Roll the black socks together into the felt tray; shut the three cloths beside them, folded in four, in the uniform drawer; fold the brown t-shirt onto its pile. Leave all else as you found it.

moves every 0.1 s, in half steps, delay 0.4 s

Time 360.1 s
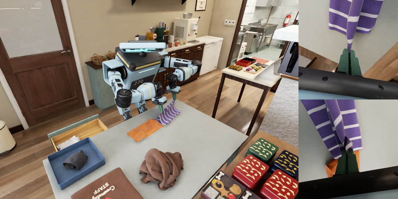C531 R526692520523596481574471439002e461632474 L558690567520598502421515559002e609629612

hold
hold
hold
hold
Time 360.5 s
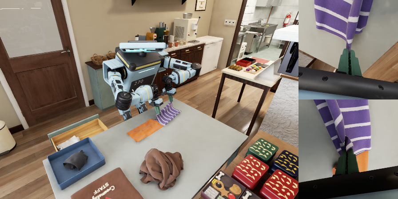C531 R521698524525595480574467441002e460637475 L553697571525597501422519559002e607634608

hold
R496510494498496498500 L492512493496500494500
R491520489494494496500 L485524487495500488500
R489526489494492494500 L481530485495500486500
R489526491496492494500 L481532485497500490500
R490524493 L487530489498500494500
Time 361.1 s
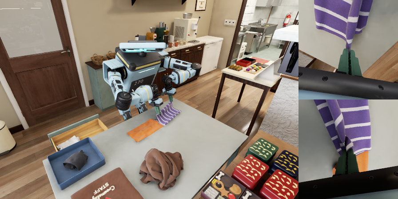C531 R521699524526594480574467442002e460637475 L553698571526597500422521559002e606635606

R494520494 L492526493
R496518496 L494522496
R496514498 L496518498
R496508498 L498510498
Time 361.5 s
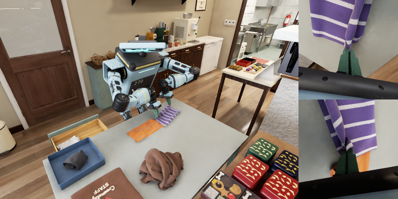C531 R519704522530593478576463446002e456639474 L549704568533594498424528558002e602640598

hold
hold
hold
hold
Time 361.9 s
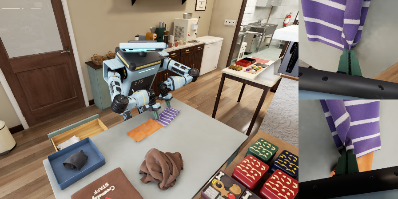C531 R518707521531593478576463446002e454642474 L548708567534594498424529558002e600643597

hold
R500498500
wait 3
R498500502500500500515 L496500502500500500514
R496498504500500500520 L494500504500500500520
R496498504 L492500505
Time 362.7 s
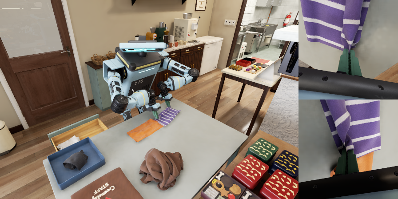C531 R518707521530593478576463446002e454642474 L548708567534594498424529558002e600643597

R496496504 L491500507500500500506
R496492504 L489496507502500502500
R496486504500500500504 L489492507502500504500
R494482504 L489488507504498506500
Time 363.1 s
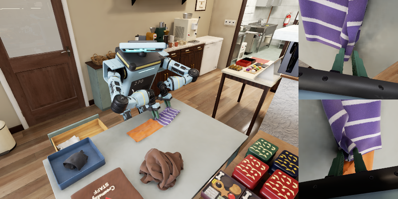C531 R517707521530593478576463446022e454642474 L547708568534594498424529558022e599644596

R496476504 L491484507507498511504
R496468500504502504500 L498478504505496510500
R494464496507504509505e496466494 L502472500505494512500
R491460491511506515500 L506466498505492514500
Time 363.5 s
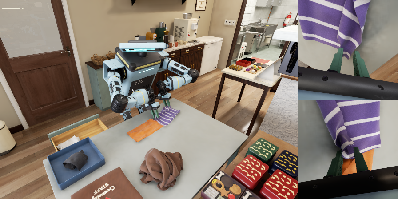C531 R516705522531593478576463446026e454641474 L545707569532595499423526558024e599644596

R489458489513506519500 L510462499505492512505
R491462491513506517500 L508466499503494510500
R492468493511506513500 L506472498503494510500
R496482498507504509500 L504484498
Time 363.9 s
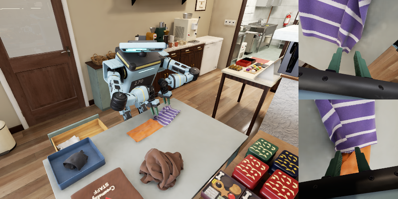C531 R515697522526595481576468443031e453636473 L544701570523597504419517556028e601642598

R500496498502502502503
hold
R498500500
hold
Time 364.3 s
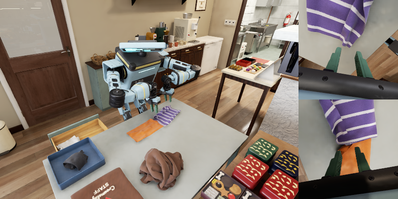C531 R513690520514598489576482438031e451630471 L546695569515599507415509553033e605637604

R500500500
hold
hold
R511514511504494506497 L502512494500504504500
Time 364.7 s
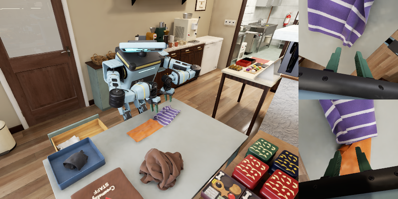C531 R513689520514598489576482437034e451629471 L546694569515599507415509553033e605637604

R520528522507490511500 L507524486499508508497e505504512
R528538530509486515500 L509532481499510510500
R532542532511484515500 L510536479499510512500
R526544528511488513500 L507536483499508512500
R516542521507492509500 L503534488499506508500
R509542511e515518511 L501530492
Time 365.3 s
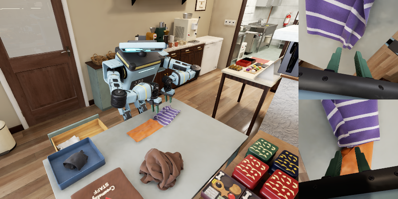C531 R515693522510599492579487440031e455631472 L547697568512599507417506555030e605637605

R504540502500498500500 L500528498
R500534500 L500524500
R500528500 L500518500
R500516500 L500508500
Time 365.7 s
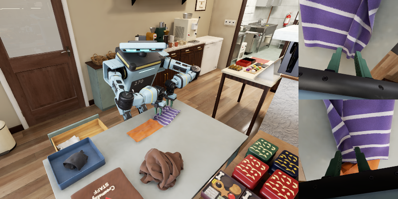C531 R521703528500600500585500447031e465638477 L549706564505600506420500561030e605642608

hold
R500500500500500500497
L500500500
hold
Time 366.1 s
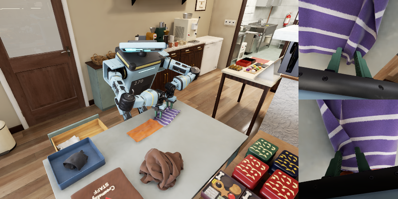C531 R521710528500600500585500448031e465641478 L549710564505600506420500561030e605644609

hold
R500498498500500500497 L500500500500500500494
R502498498500500500492 L502500498500500500489
R502500498
R502500498500500500495 L502500498500500500495
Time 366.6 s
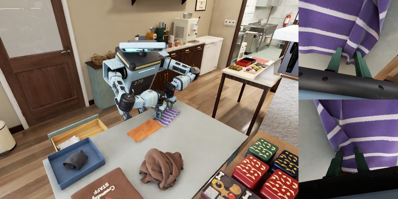C531 R521710528500600500585500448028e465641478 L549710564505600506420500561030e605644609

L502500498
R502500498500500500495 L502500498500500500496
L502500498
R502500500500500500497 L502500498500500500497
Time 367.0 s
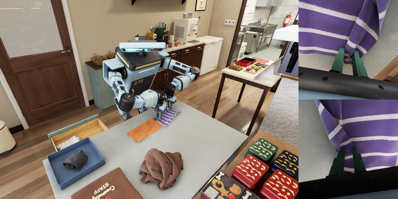C531 R521710528500600500585500448020e465641478 L549710563505600506420500561019e605644609

R502500500 L502500498
R502500498500500500495 L504502498
R502500498
L502502498
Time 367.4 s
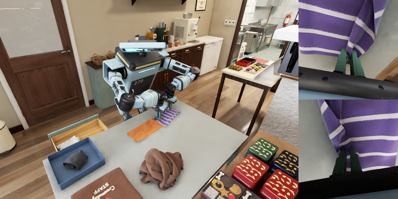C531 R522710528500600500585500448010e465641478 L549710563505600506421500561010e605644609

R502500500
hold
hold
hold
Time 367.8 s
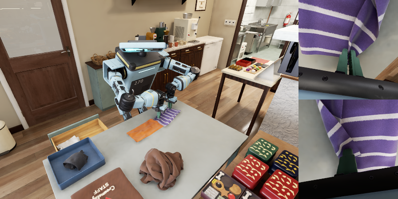C531 R522710528500600500585500448000e465641478 L550710563504600506421500561006e605644609

R507488492 L508488497498500500500
R511472485500502500500 L517472493
R514460479500504500500 L521462490498498502495
R516458477500504500500 L521458490
R516462479500504500500 L521460492
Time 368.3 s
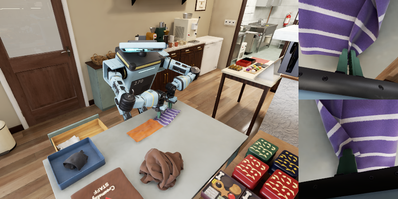C531 R523709527500600500585500448000e465641478 L550709562504600506420500561005e605643609

R511470483 L517468493500498500500
R507482490 L508482495
R502494496
hold
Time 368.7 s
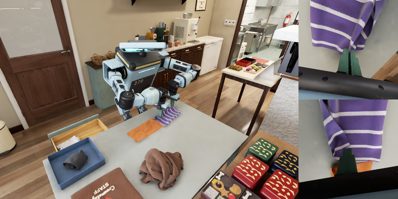C531 R526701523500600500584500446000e465637477 L555701561504600504420500560002e607639611

hold
hold
hold
R500500502500500500514
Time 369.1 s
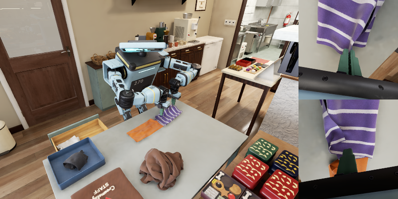C531 R527698521500600500584500445000e465634476 L556698560504600504419500559002e608636612

R494504504500502500512
R488506505500502500518
R482508505
R481510507500502500522
R483510507
R486508505e494498498
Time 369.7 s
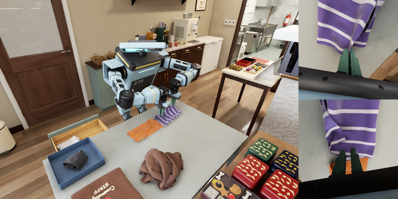C531 R526699522500600500583500445012e465635476 L556698560504600504419500559002e608636612

R492504503
hold
hold
R507506509500498500497
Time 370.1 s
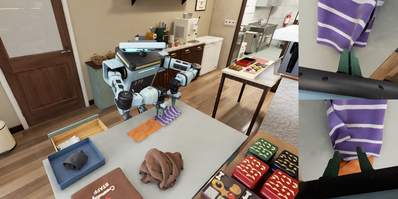C531 R523701523500600500583500444038e462636476 L556698560504600504419500559002e608636612

R515512517500496500495
R518516523500494500500
R520518526500492500500
R516520521500492500500
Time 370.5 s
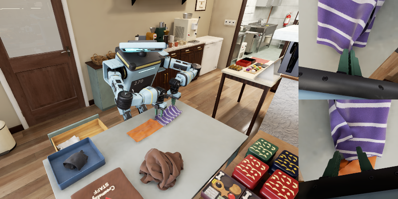C531 R521701523500600500583500444038e462636475 L556698560504600504419500559002e608636612

R513520515
R505520508
R502520502
R500518500
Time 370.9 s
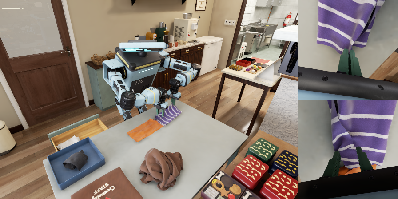C531 R525704528500600500585500448032e468638478 L556698560504600504419500559002e608636612

R500516500500498500497
hold
hold
hold
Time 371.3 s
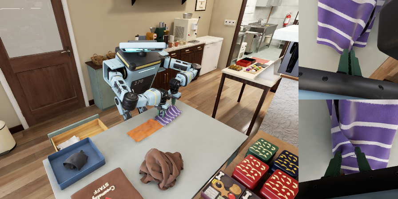C531 R527709530500600500586500449033e470641480 L556698560504600504419500559002e608636612

hold
hold
hold
hold
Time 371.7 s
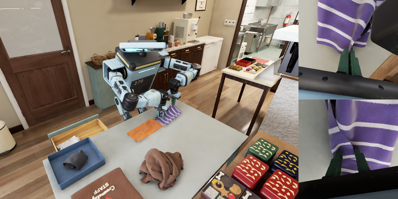C531 R527711530500600500586500450030e470642480 L556698560504600504419500559002e608636612

R502502498500500500496
R502502498500500500490
hold
R502500500
hold
R502502498500500498496
hold
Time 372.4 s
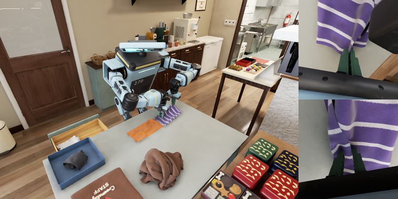C531 R527711530500600500586500450020e470642480 L556698560504600504419500559002e608636612

R502500498500500500494
hold
R502502498500500500497
R502502498
hold
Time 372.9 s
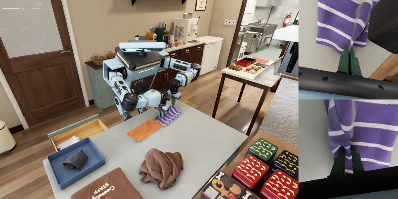C531 R527711530500600500586500450011e470642480 L556698560504600504419500559002e608636612

hold
R502500500500500500495
hold
R502502498
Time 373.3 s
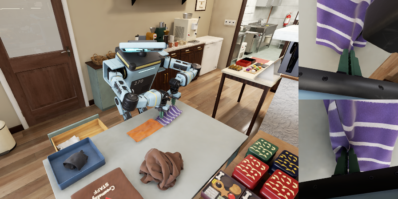C531 R528711529500600500586500450005e470642480 L556698560504600504419500559002e608636612

hold
hold
hold
R499484488500502500500 L504496496
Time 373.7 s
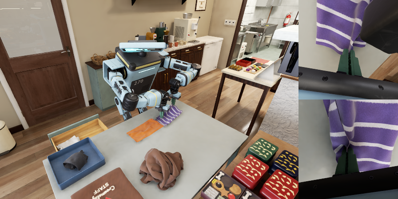C531 R528711529500600500586500450002e470642480 L556698560504600504419500559002e608636612

R498466474500504500500 L508492495498500502500
R497454462500504500500 L511488493
R497448458500504500500e477460480 L513484491
R503444456500506500500 L515482489e504482502
R511448461500506500500 L517480487498500502500
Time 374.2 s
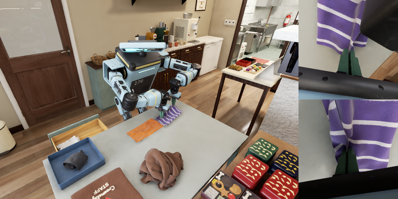C531 R528707526500600500586500448002e468640479 L557697559503600504420500559002e608636613

R523452462500504500500 L523476484
R531458462500504500500 L531474482
R537458459498504500500 L540470477500500500500
R539460455498504500500 L544466471498500502500
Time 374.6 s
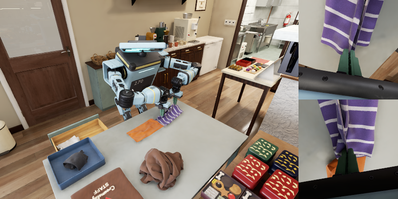C531 R528697518500600500584500445002e465633476 L560694557503600503420500559002e608634613

R539464455500504502500 L546464473
R537468457500504502500 L546466475
R529474462 L540472479500500498500
R520480467496502500500 L531478486
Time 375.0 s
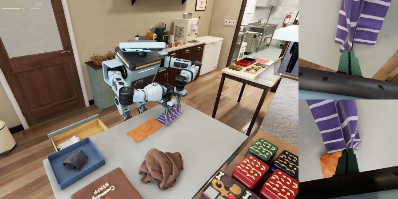C531 R537686509501600500582500443002e466627476 L568687551500600501420500560002e609629615

R509490481 L520490496502498498500
R501498488 L510498503
L506502506502500498500
hold
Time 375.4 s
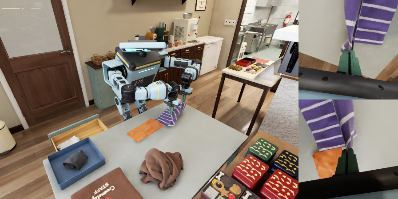C531 R543680502500600502581501441002e469625478 L575680546499600499420500560002e610627616

hold
hold
hold
hold
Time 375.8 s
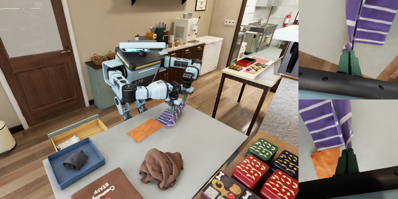C531 R545679501501600501581500441002e470624478 L576679545499600498420500560002e610626616

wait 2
R488516497494500498500 L493516512501498490500
R482532505489498491500 L483532515499496484500
R475544508485498485500e467512485 L473544518498496478500e497508484
R473548512485498481500 L468550520496496474500
R471548516485496481500 L466552522494496473500
R471548516483496481500 L464550523494496475500
R469544518485498481500 L466544524494498475500
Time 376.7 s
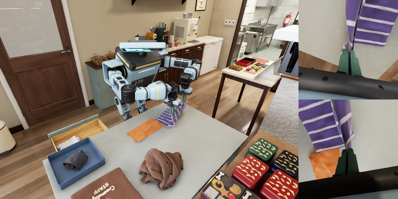C531 R543682502505600498581495442002e468626477 L574682546504600497419505558002e609627615

R466540520487498483500 L466538524494500475500
R464536519487500483500 L466534524496502478500
R464534521487500483500 L468534526496502480500
R464530521489500485500 L468530524495502482500e477524458
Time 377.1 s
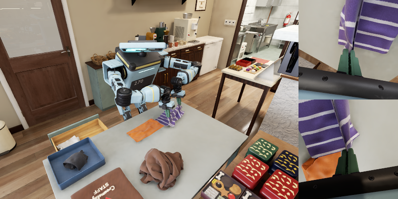C531 R538692506520597487581477446002e461630474 L567693550523597492420523555002e608631609

R466526520491502487500 L468526524495502484500e474512452
R466524520493502487500 L470522524497502486500e472500450
R468522520493500489500 L472520524499502488500e470494450
R469520518494500494500 L472518522499500490500e468494449
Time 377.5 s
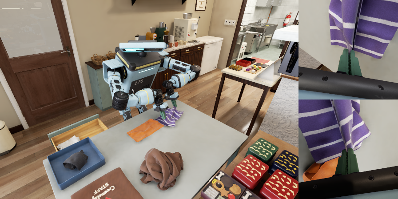C531 R530701511534592478577460450002e454638473 L559701555540591487426540555002e602639599

R471516516494500494500 L474518520499500492500e468494451
R475514512 L479514518501500492500e471496460
R481510511496502496500 L485510515500500494500e476500470
R487506507 L491506509e487500485
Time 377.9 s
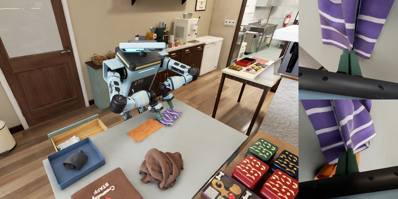C531 R524705515541587474573451452002e451642473 L553705559548587484431548555002e598638591

hold
hold
hold
R511490493504500506500 L510490499502500506500
